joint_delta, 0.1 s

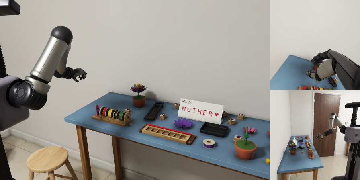R joints 144 9 37 121 44 54 -18, 539 17 269, 50 30 -81, 84 -39 38, 25, tips 13 20 104, 20 58 106, 5 58 105, -8 34 56. Torso joints 791. Base. Camera -546 -1046 740, 79 50 -35, 52 -85 -5

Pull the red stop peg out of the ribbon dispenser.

R459485444431514380392499t500500500i500500500m500500500r500501500 B500500500
